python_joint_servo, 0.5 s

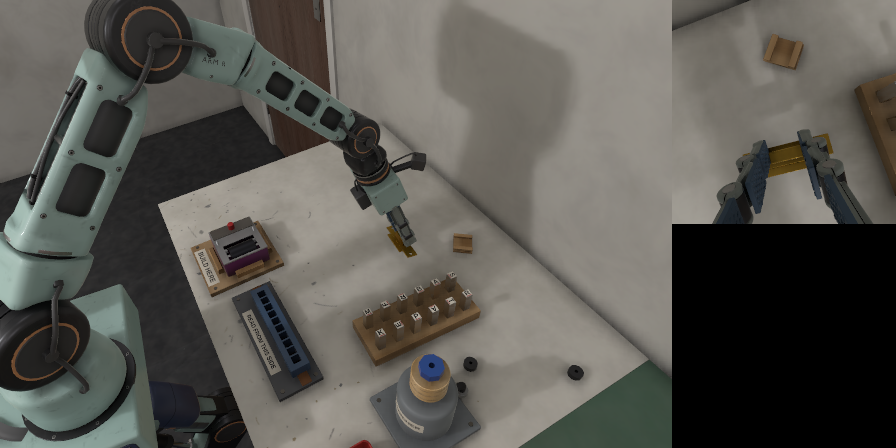R joints -30 42 -17 97 7 24 14, 622 148 79, 34 -3 -94, -2 -100 3, 33. Torso joints 312. Base. Camera 275 -428 779, 23 66 -71, 92 -39 -6
arm.servo_j([-0.525, 0.727, -0.294, 1.700, 0.119, 0.414, 0.250])
arm.gripper.move(0.033)
torso.move(0.312)
base.move(0.000, 0.000, 0.000)

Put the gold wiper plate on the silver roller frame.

arm.servo_j([-0.425, 0.551, -0.116, 1.803, 0.062, 0.521, -0.062])
arm.gripper.move(0.000)
